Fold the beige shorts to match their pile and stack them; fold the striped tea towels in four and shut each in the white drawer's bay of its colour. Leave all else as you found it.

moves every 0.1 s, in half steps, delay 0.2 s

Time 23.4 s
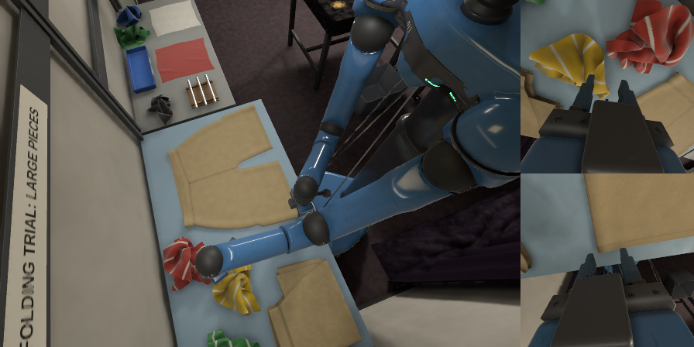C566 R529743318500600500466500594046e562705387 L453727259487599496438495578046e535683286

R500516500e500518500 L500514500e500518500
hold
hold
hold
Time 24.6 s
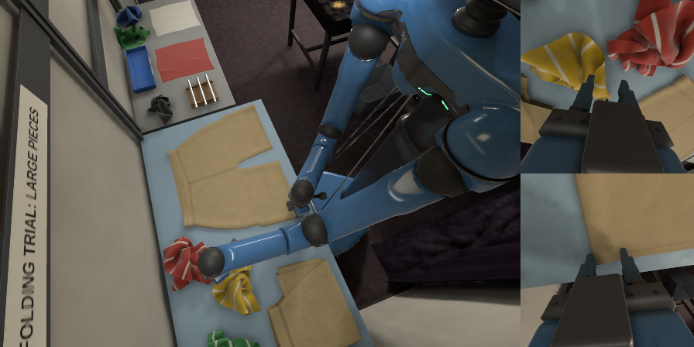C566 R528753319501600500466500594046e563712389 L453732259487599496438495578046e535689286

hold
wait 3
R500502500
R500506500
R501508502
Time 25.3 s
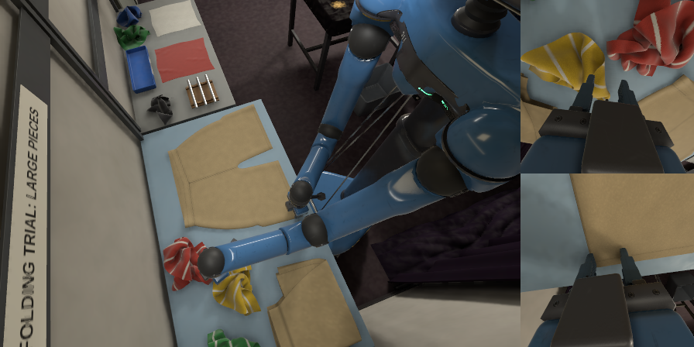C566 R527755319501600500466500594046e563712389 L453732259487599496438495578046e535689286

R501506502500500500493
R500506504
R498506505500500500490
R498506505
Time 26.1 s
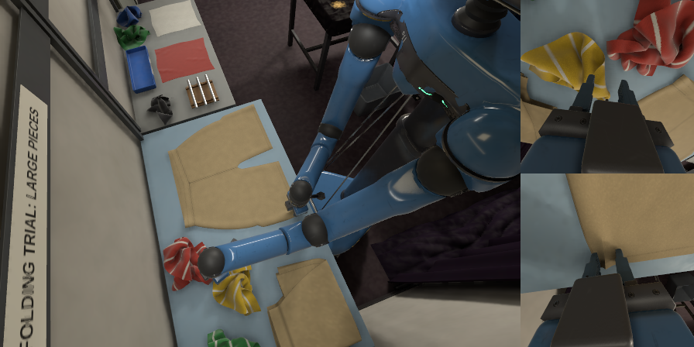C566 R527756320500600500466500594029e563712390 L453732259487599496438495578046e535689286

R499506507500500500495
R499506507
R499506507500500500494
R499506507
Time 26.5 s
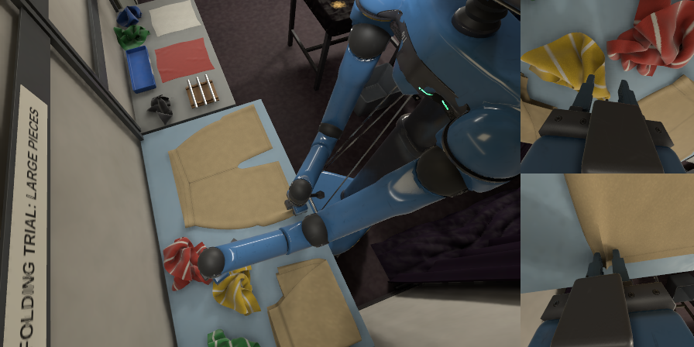C566 R527756321500600500466500594020e563712391 L453732259487599496438495578046e535689286

R499506507502500499495
R499506507
R499506507500500500496
R499506507
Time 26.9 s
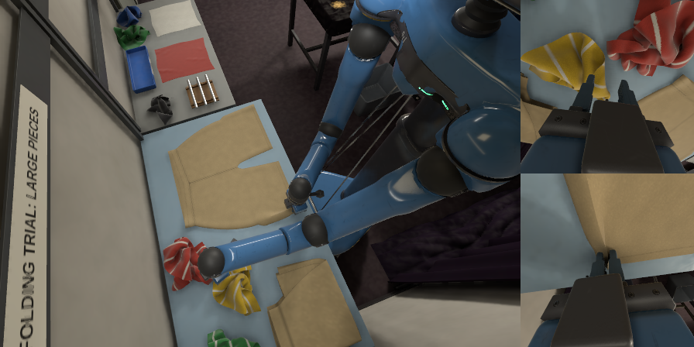C566 R526756322500600500466500594011e563712392 L453732259487599496438495578046e535689286

R499506507
R500506509
R500506509
hold
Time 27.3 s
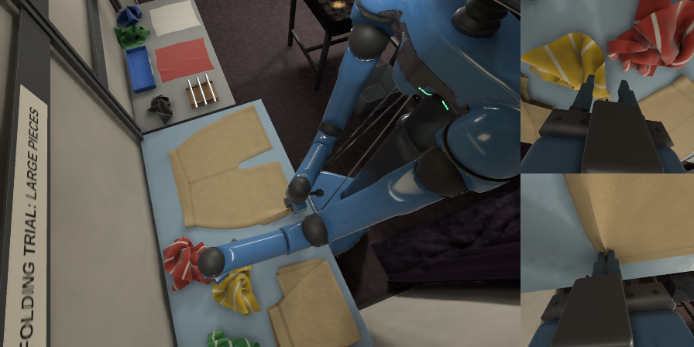C566 R526756323500600500466500594006e563713392 L453732259487599496438495578046e535689286

L500500500
hold
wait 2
R499498503496500497500
R498498505491500496500
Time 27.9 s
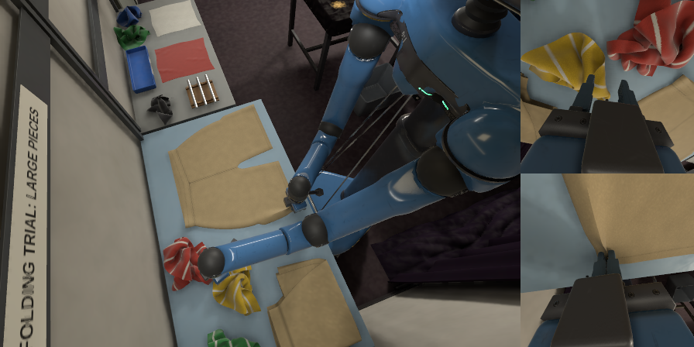C566 R526756324500600500466500594006e564713393 L453732259487599496438495578046e535689286

R498494508483500493500
R499486507477500492495
R498484505475500491500
R497486506475500491500
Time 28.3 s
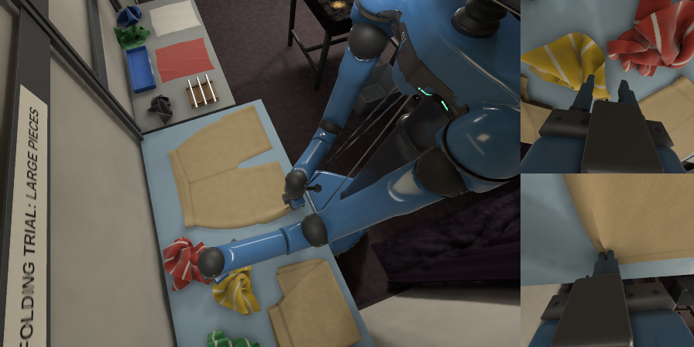C566 R525755325504599490466511593004e564713396 L453732259487599496438495578046e535689286

R497488506472500490500
R496490505472500490500
R497490506472500490500
R499490507472500490500
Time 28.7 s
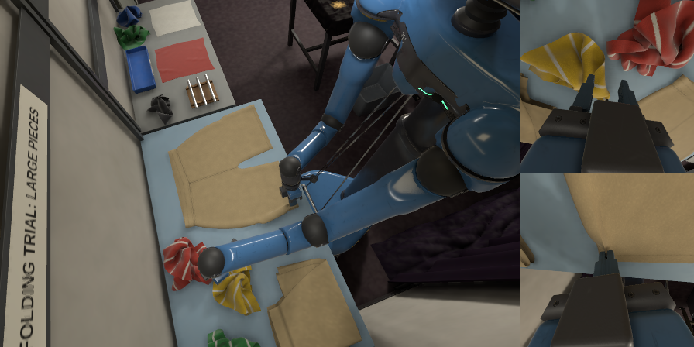C566 R525752326512595470468532589003e567714403 L453732259487599496438495578046e535689286

R499492507472500490500
R497494506473500492500
R497496506475500491500
R498498505477500492500
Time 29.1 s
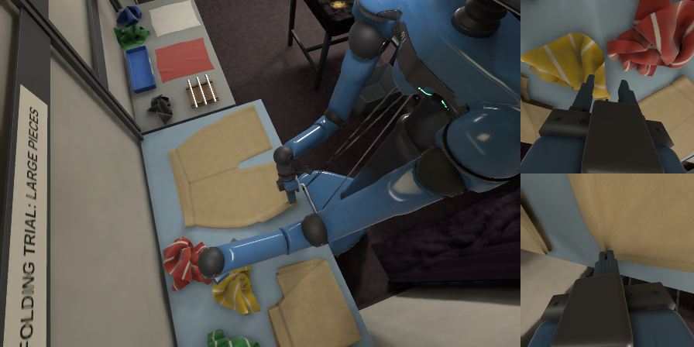C566 R524750328519584449471555579003e572715409 L453732259487599496438495578046e535689286

R498498505484500495500
R499500503489502497500
hold
R500500500497500499500
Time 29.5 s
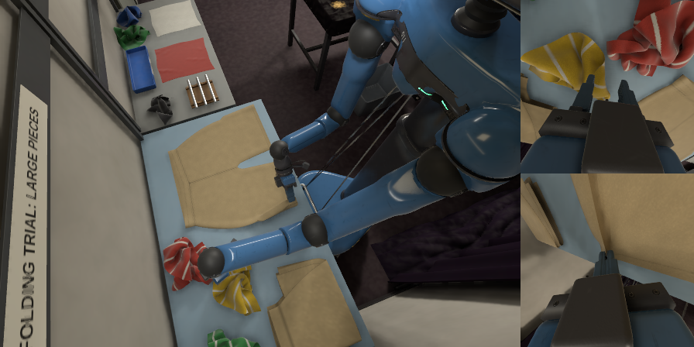C566 R524749329523576439474565571003e574715411 L453732259487599496438495578046e535689286

R500498500
hold
hold
R503500496 B500500499
R505500493500498500500 B500499496
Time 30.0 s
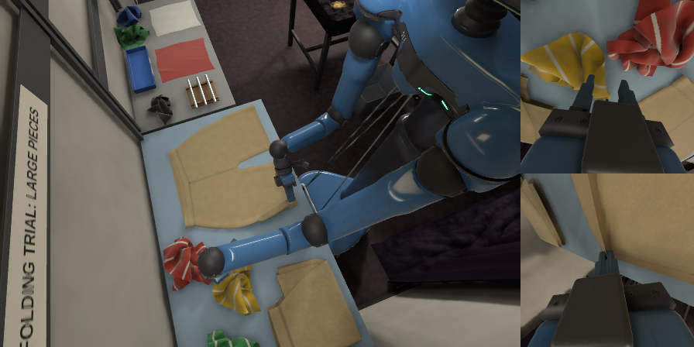C566 R523749329523574437475567570003e575715412 L453732259487599496438495578046e535689286

R506500490500496500500 B501498494
R507500487500496500500 B501497492
R508500482500496500500 B501496489
R511498478500494500500 B502495487
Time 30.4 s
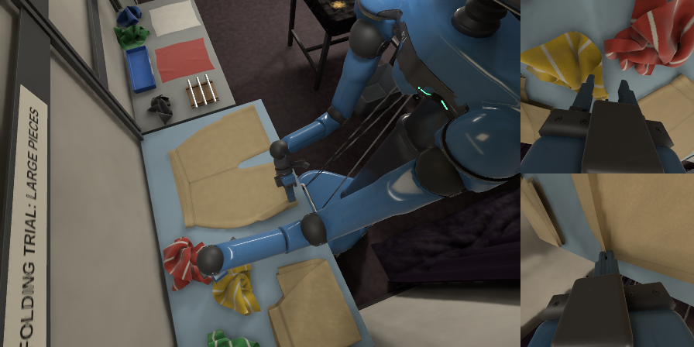C566 R524749328523574438475567570003e574715412 L452732261487599496439495579046e534689287

R513498475500494500500 B502495485
R516500471499494498500 B502495483
R517500468499492498500 B502494481
R518498465500492500500 B503493480
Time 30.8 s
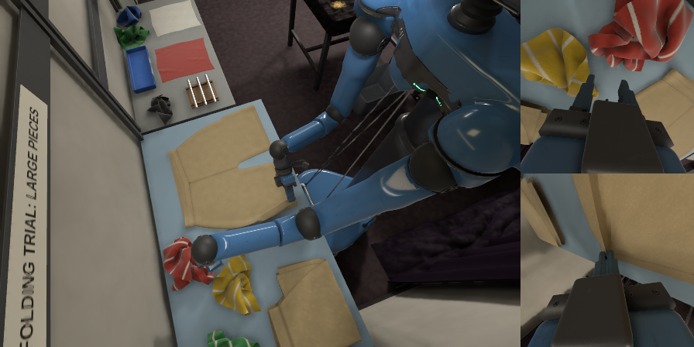C566 R524749329523575438475566570003e573715413 L447732269487599496442495581046e530689292

R518498465498492501500 B502493479
R518498463498492501500 B502493478
R520500462500490500500 B503492478
R520500462500490500500 B503492478
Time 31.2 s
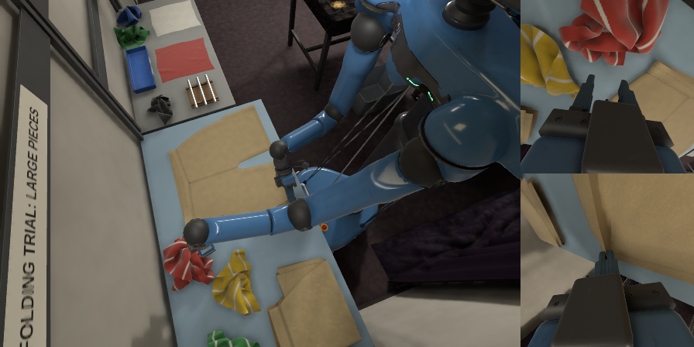C566 R524749328523574438475567570003e572715415 L440732282487599497447495585046e525689299

R518500463500492500500 B503492477
R520498462500492500500 B503493477
R520498462500490500500 B502493478
R519500464500490500500 B502493479
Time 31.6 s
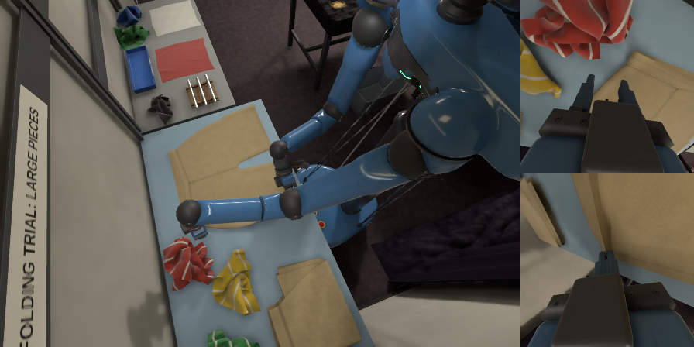C566 R524749328523575438475566570003e570714417 L433732297487599498453495588046e518689308

R518498465498492501500 B502493480
R517498468497494499500 B502494481
R514500472499494498500 B502494483
R513500475500494500500 B502495484
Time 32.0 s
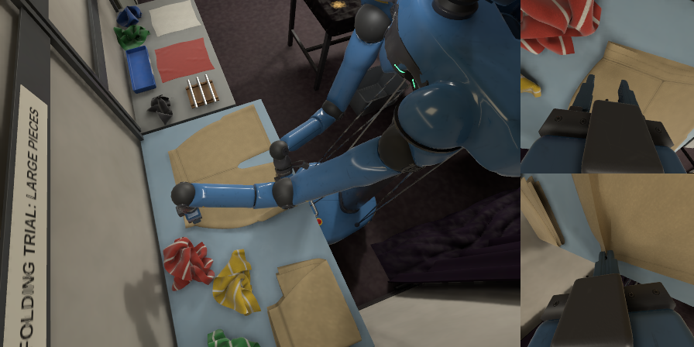C566 R524749328523575438474567570003e569714418 L426732313486599499459495591046e512689318

R511498478500494500500 B502495486
R510500481500496500500 B502496489
R509498484500496500500 B501497491
R505498488 B501498493
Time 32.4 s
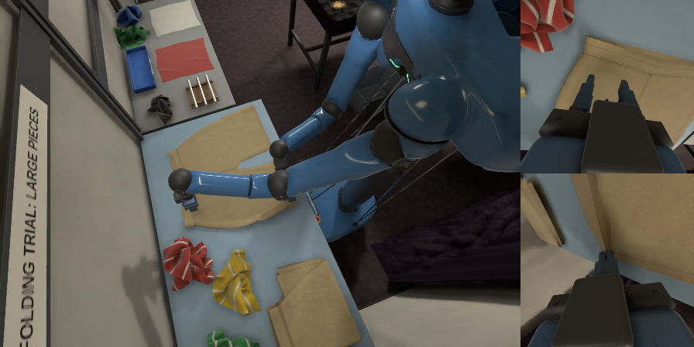C566 R524749329524574437475567570003e569713419 L423732323486599500464495593046e509689324

R502500492 B501499496
R503500496
hold
hold
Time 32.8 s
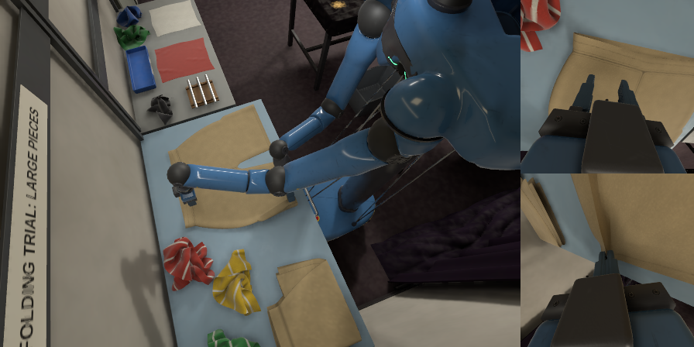C566 R523749329523574437475567570003e568713419 L422732327486599500465495594046e508689326

hold
hold
L497502490
L493508479497500499500
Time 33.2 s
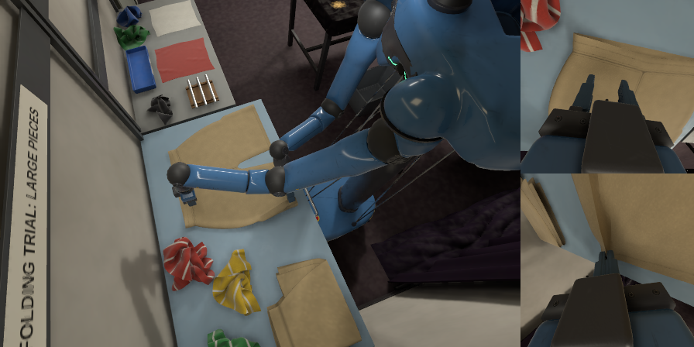C566 R524749328523574437475567570003e569713419 L422732327486599500465495594046e508689326

L487516468
L484520461496500500500
L484526458496500500500
L486528462496502500500
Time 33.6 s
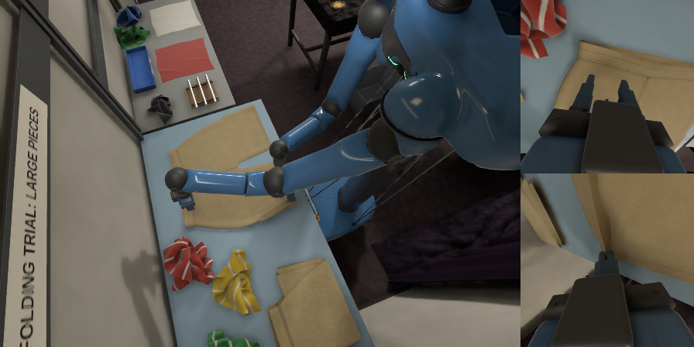C566 R524749328523574437475567570003e569713419 L420735321487599498465497594046e507687325

L487532468
L488534474498500501500
L490534478
L492536481
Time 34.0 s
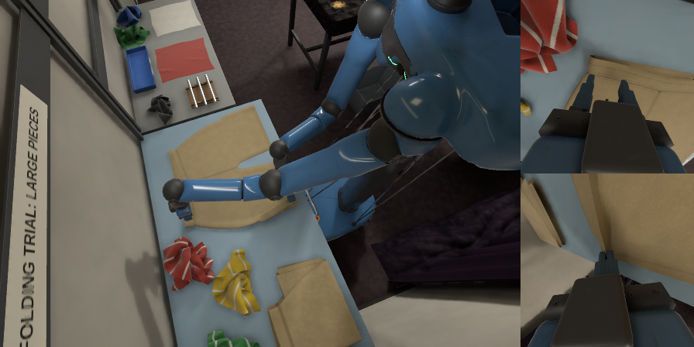C566 R524749328523574437475567570003e569713419 L417742313487599496466500594046e504684321

L493540488
L495540491
L497532495
L498518496
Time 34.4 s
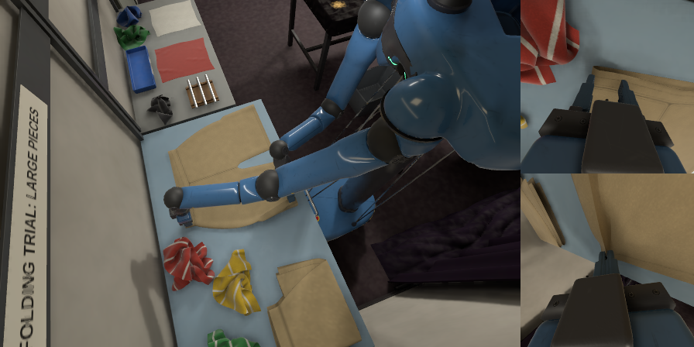C566 R524749328523574437475567570003e569713419 L415751310487599496466500594046e502681320

L500508500
hold
hold
hold
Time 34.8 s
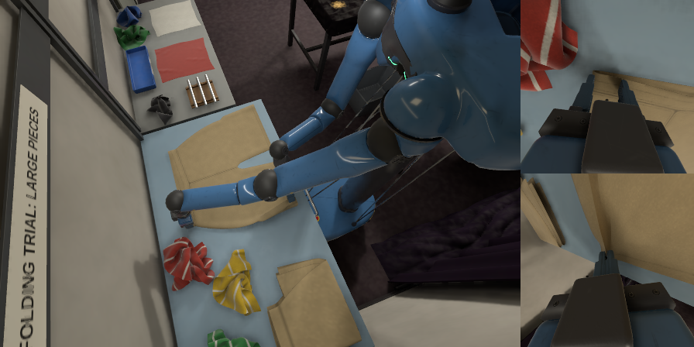C566 R524749328523574437475567570003e569713419 L415754309487599495466500594046e500679319

L500502500
L500504500
L498504501500500500493
L497506504
L498506505500500500490
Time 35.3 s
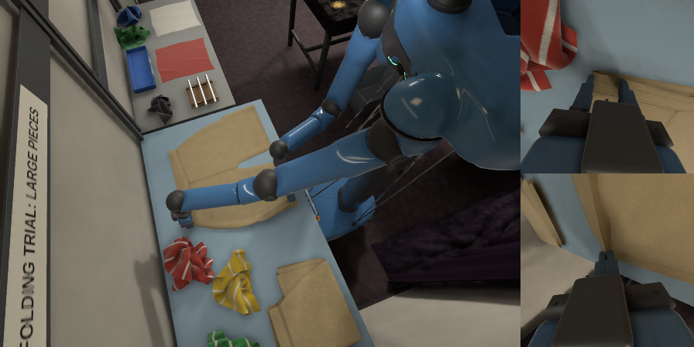C566 R524749328523574437475567570003e569713419 L415755309487599495466500594046e500679319

L498504505
L498504508500500500490
L498506505500500500490
L498506505500500500490
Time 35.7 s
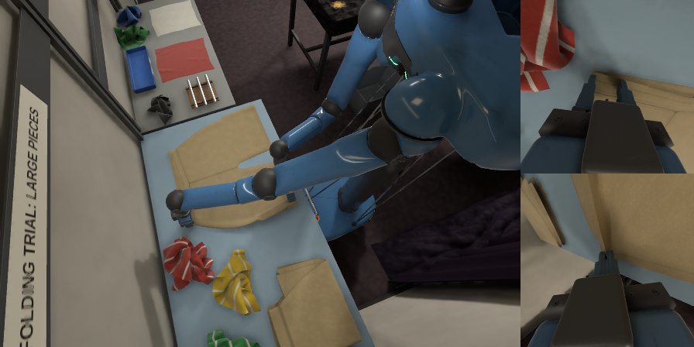C566 R524749328523574437475567570003e569713419 L414755310487599495466500594036e499677319

L498504505499500498497
L498506505500500500490
L498506505
L500506504500498500495
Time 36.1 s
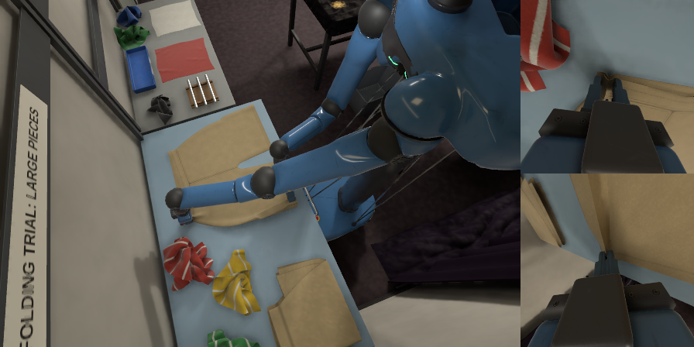C566 R524749328523574437475567570003e569713419 L413755312487599495466500594018e498676320

L498506505
L498506505500500500494
L498506508500500500494
L498506508
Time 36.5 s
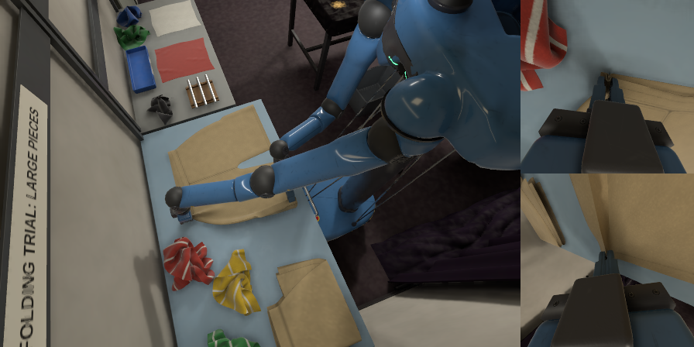C566 R524749328523574437475567570003e569713419 L413755313487599495465500594012e497675320

hold
L501508502
hold
hold
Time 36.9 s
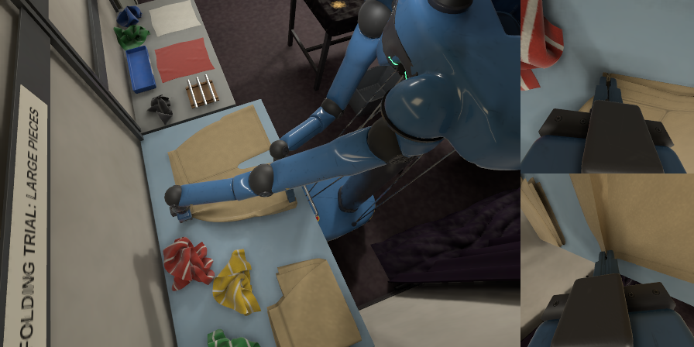C566 R524749328523574437475567570003e569713419 L413755314487599495465500594006e496674321

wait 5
R498498501 L501506502
R497496504499502503500 L501504502
R497492506 L499500503
R498486508500504504500 L500496504498500501500
R497482511499506507500 L500490504499502503500
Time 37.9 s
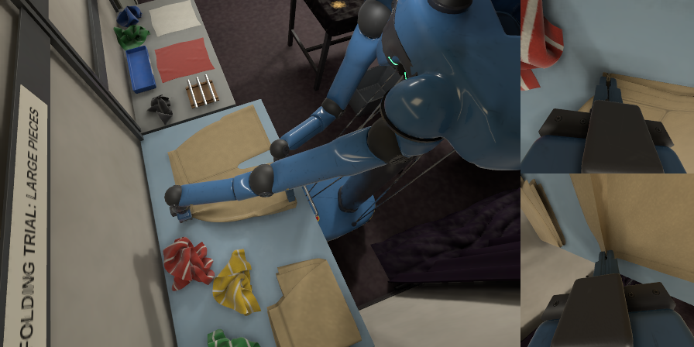C566 R523749329522575437475567570003e569713420 L413755314487599495466500594006e497675321

R496480514498508508500 L500486504499500503500
R495476516498508508500 L498482505499500503500
R494472519499508510500 L498480505499500503500
R492470523499510512500 L497478506498500505500
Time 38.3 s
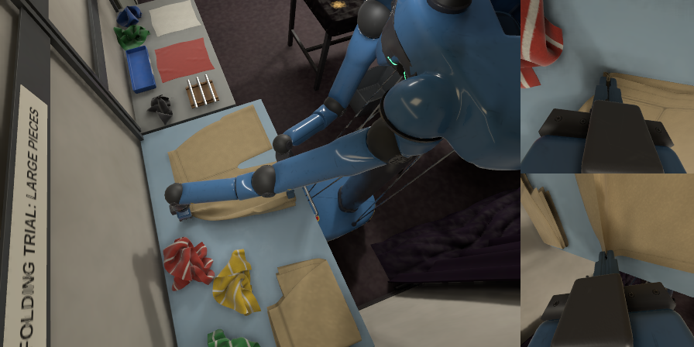C566 R522745332515575435475566571003e572714422 L413753315486599495466500594006e499678322

R490468524498510513500 L498480508
R492466527498510513500 L498480508499500503500
R491464530499510512500 L496478509498500505500
R489464531499508512500 L497478511498500505500
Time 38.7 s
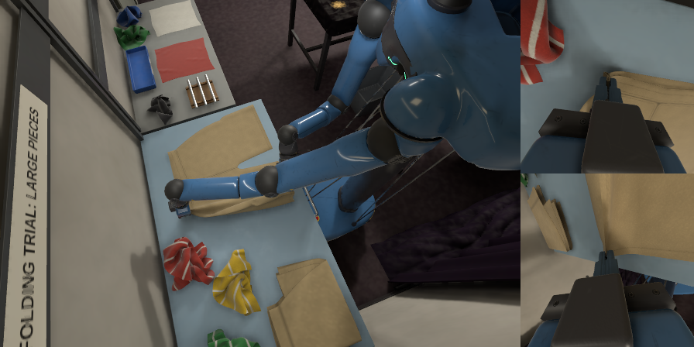C566 R520738337503575434474565572003e576714426 L412749316483598494466500594006e501681323

R488462532499508512500 L498478513497500504500
R489462533499510512500 L497478511498500505500
R487462534499510512500 L497480511498500505500
R487460534499508512500 L497480511498500505500
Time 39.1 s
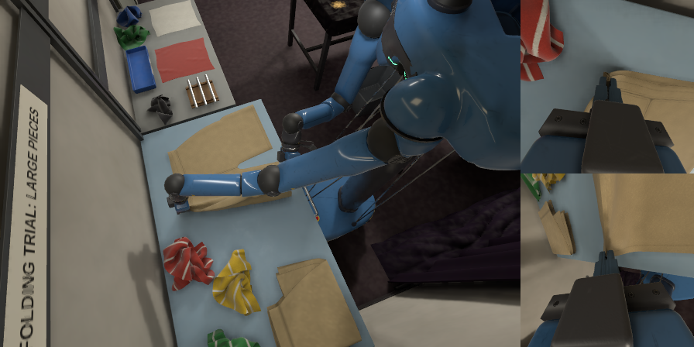C566 R518729344492574434473562573003e580715430 L411744319479597492466500594006e503683324

R487460534502508512500 L495480512498500505500
R489462533502508512500 L496482514497500504500
R489462533501508511500 L496482514497500504500
R489460533499508512500 L496482514498500505500
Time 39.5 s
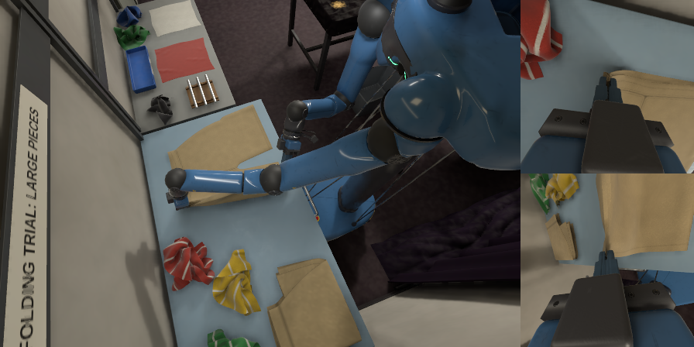C566 R515720352480573435473560576003e582715432 L410739321475596491466500594006e505685326

R487462534501508511500 L496484514498500505500
R488462532501506511500 L496484514498500505500
R488462529501506511500 L496486514498500505500
R490466528501506511500 L495488512
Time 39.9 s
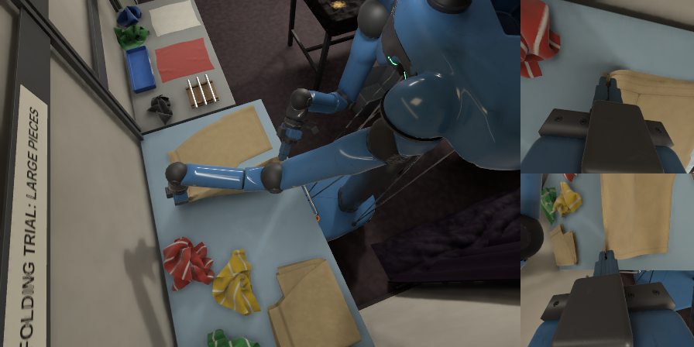C566 R512712359471572437472557577003e584715433 L409736325472595489466500594006e505686328

R489470526501506511500 L497488511499500503500
R492474523502504508500 L496490509500500504500
R495480516501504506500 L498494508499500503500
R497484511 L498494505499500503500
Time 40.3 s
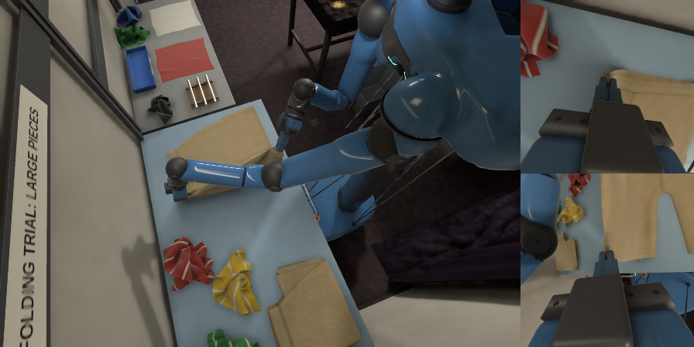C566 R509705365462569439471554579003e584715433 L409733327470595489466500594006e506686329

R498490508 L497496504
R499494503501500502500
R500498500
hold
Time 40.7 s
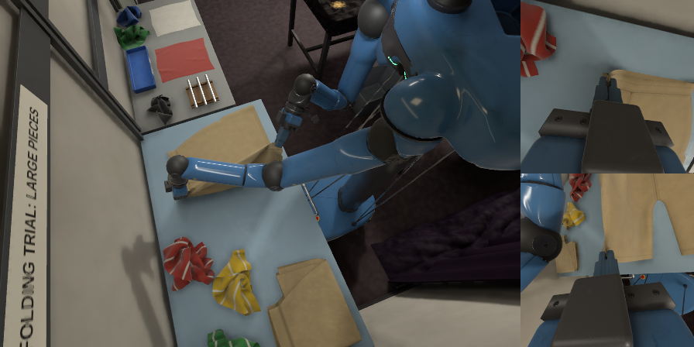C566 R508702368460569439471553580003e583715433 L408732328468594489466500594006e506686330

hold
hold
hold
hold
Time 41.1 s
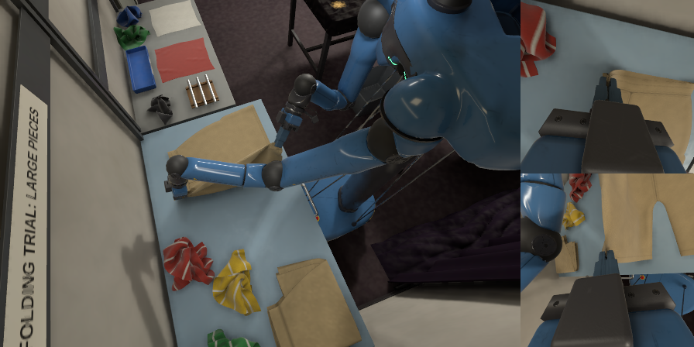C566 R508702367460569440471553580003e583715433 L408732328468594489466500594006e506686330

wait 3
B502497500
B506487500
B512474500
B518462500
B523453500
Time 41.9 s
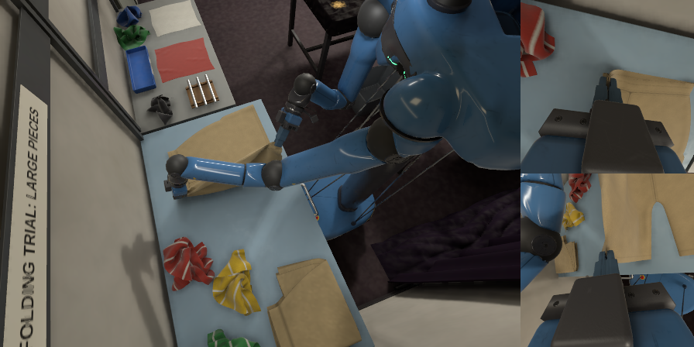C566 R508702369460569440471552580003e582715435 L407732330468594489466499594006e505686332

B525449500
B525450500
B522455500
B518463500
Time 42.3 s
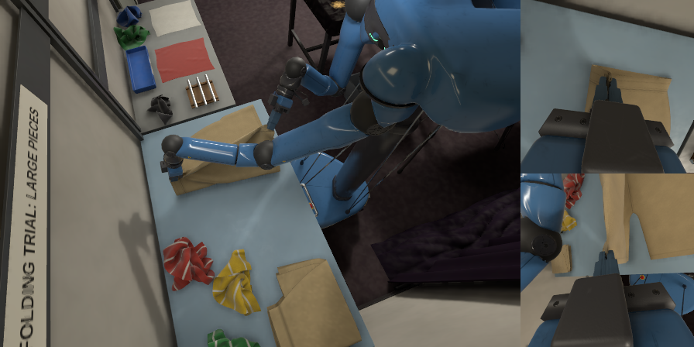C566 R500702391460569440471553580003e575715455 L400732352468594488466500594006e498686353

B512474500
R504498495 B506487500
hold
L502498492
